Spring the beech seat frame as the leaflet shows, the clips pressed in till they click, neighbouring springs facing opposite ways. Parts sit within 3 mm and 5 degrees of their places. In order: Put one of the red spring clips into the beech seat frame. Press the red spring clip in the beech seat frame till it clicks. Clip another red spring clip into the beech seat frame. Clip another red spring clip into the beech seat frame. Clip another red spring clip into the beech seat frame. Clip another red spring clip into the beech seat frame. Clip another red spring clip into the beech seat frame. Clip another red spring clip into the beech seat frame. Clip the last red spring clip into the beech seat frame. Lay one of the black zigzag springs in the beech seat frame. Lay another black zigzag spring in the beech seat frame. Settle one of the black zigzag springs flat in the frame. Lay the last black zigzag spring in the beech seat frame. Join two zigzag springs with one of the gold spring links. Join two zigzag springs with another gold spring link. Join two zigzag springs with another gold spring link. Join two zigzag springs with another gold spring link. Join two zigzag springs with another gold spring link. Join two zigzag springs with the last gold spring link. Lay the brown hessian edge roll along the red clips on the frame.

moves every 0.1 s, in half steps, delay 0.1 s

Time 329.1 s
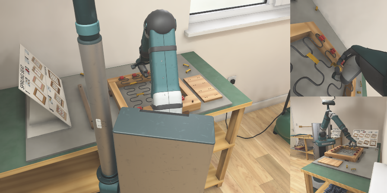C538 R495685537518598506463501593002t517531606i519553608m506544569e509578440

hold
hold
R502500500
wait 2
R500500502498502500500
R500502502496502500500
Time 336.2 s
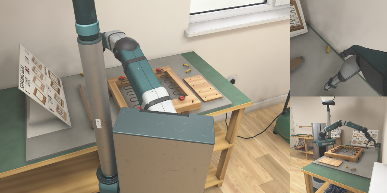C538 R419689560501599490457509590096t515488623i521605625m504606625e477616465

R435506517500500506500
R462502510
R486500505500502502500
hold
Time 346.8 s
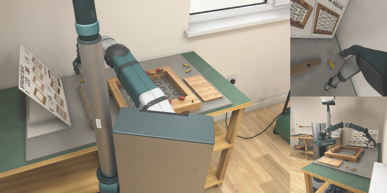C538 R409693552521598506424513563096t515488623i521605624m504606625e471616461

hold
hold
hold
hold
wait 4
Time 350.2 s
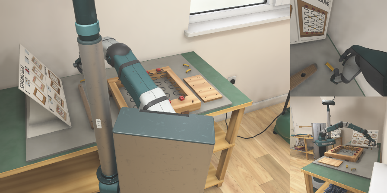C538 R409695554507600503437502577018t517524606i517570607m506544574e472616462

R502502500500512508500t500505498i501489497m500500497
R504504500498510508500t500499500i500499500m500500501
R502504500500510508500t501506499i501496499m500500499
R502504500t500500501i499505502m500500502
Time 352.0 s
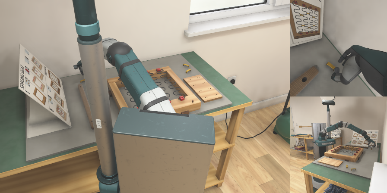C538 R409700554499600502446498584011t517529606i518565607m506543574e473615462

R498524510
R497512518500502500500
R493502522
R493500522
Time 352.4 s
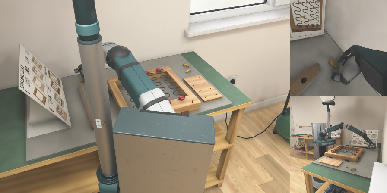C538 R408705556499600502446498584011t517529606i518565607m506543574e472620464

R495500514
R498498504
R502482494
R503468490500496498500
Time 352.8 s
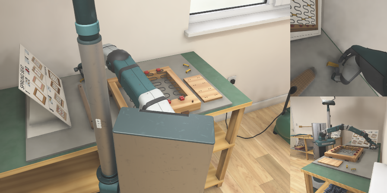C538 R407705559499600502446498584011t517529606i518565607m506543574e471624465

R501464488502488490500
R495472488501478484500
R492480490503474482500
R490486491501472480500
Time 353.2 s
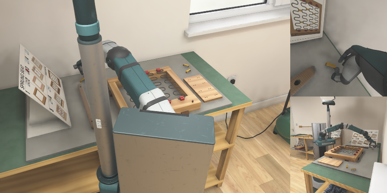C538 R408699557505600503440501580011t517529606i518565607m506543574e471620464

R492488490501474482500
R492490490501476484500
R494492492501480488500
R496494494500486490500
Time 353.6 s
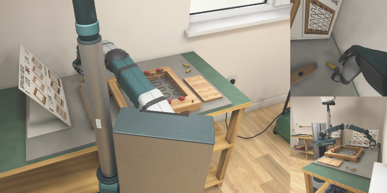C538 R406696555517598506427508567011t517529606i518565607m506543574e469623463

R498496496500492494500
hold
hold
hold
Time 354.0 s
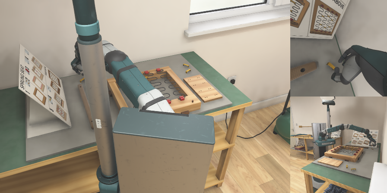C538 R406695554521597508422512562011t517529606i518565607m506543574e469624463

hold
Rt500499502i500501503m500500501
Rt501494509i499509512m499501511
Rt501480517i498523518m499510532
Rt500467516i501534514m498538547
Rt498467508i503527505m499560539
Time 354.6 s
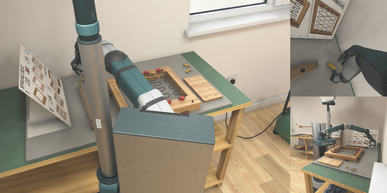C538 R406696554521597507423512562031t518517619i516582623m505546595e469624463

Rt498478501i503515499m499554520
Rt498490498i504507498m500528504
Rt499495499m500511499
hold
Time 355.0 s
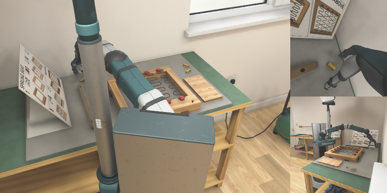C538 R406696554521597507423512562096t516490624i520604624m504603626e469624463

hold
hold
R502496496498508504500
R503492490494516508500
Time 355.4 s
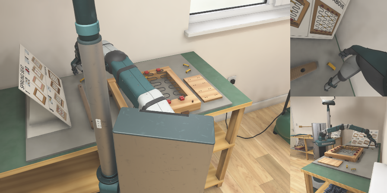C538 R406696554521598507423512562096t516487623i522606624m504606625e469624463

R505486484491524510500
R505484480489528513500
R505484480487530515500
R505484478487532515500
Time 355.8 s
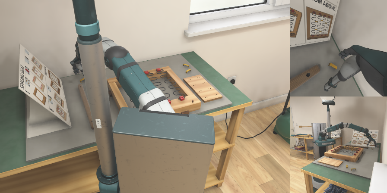C538 R406693550513599498434510574096t516487623i522606624m504606625e470619462

R505484480487530515500
R505486480489528513500
R503490484491522510500
R503492488492516506500
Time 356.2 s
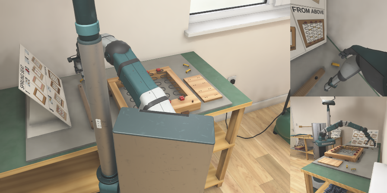C538 R407690546502599488450512586096t516487623i522606624m504606625e472612459

R502494494496508504500
hold
R500500500500500500500
hold
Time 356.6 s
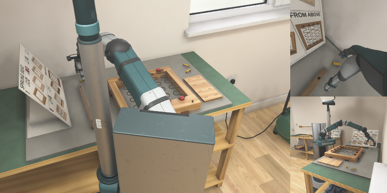C538 R407689545499599486454512588096t516487623i522606624m504606625e472610458

hold
hold
R504512500502492496500
R506526502506486492500
R506538502506486494500
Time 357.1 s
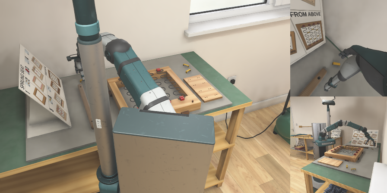C538 R407690545500599486453512587096t516487623i522606624m504606625e472610458

R504538500504490496500
R504530498
R508518496
R514508493
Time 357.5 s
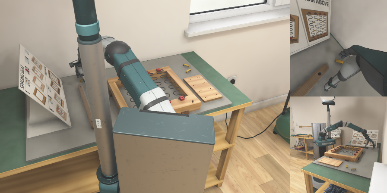C538 R408697545505599489447512584096t516487623i522606624m504606625e471613460

R519502489
R519500487502498498500
R517498487502496498500
R512500491502492496500
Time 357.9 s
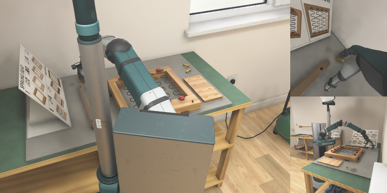C538 R411698543505599489446512584096t516487623i522606624m504606625e473609458

R508500496502490496500
R506500498502490494500
R506500498504490496500
R506500498504490496500
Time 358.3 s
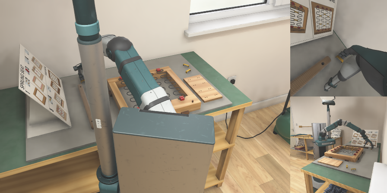C538 R413698542509599492442512580096t516487623i522606624m504606625e474608458

R504500498504490496500
R504498500502490496500
R504498498502490494500
R506498498504490494500
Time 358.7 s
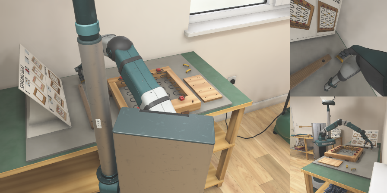C538 R414699541513599495437512576096t516487623i522606624m504606625e474607457

R506500498504490496500
R506500500504490496500
R506500500504490496500
R504500498502490496500
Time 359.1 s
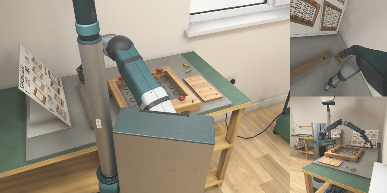C538 R416698541516599498432513572096t516487623i522606624m504606625e474606457

R504500498502490496500
R504500498502490496500
R506498500502492496500
R504498500502494498500
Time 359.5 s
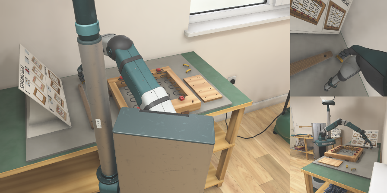C538 R416698541520598502427514567096t516487623i522606624m504606625e474606457

R500496500
R492486502
R486474509500498500500
R477474525502496500500
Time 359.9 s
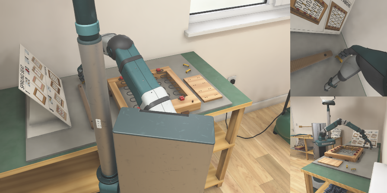C538 R416697541521598503426514565096t516487623i522606624m504606625e474605456

R470482540504494500500
R472492539506494500500
R480498531
R489498517
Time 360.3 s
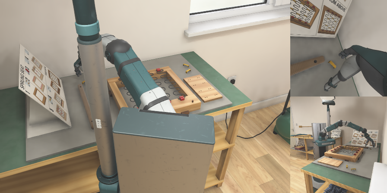C538 R411693548521598506424513563096t516487623i522606624m504606625e472612459

R496500506502498500500
hold
hold
hold
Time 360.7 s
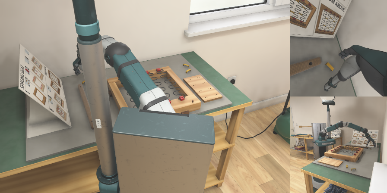C538 R410693550521597508423512562096t516487623i522606624m504606625e471614460

hold
Ri499500500m500499500
Ri498500500m500485500
Ri496500500m500453485
Ri495500500m501444465
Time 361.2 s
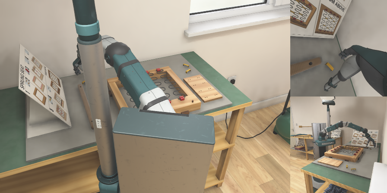C538 R410693550521597508423512562096t516487623i520606624m504598625e471614460

Rm502456453
Rm502480463
Rm501494481
hold
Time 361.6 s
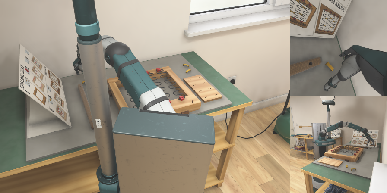C538 R410693550521597508423512562073t516488623i516606624m506544578e471614460

Rm500500498
R500502500500502500500t499512502i499489502m500500499
R500504502i499488502
R500506502498502500500t500512501i500488501
R500508502498502500500t500509497i500489493
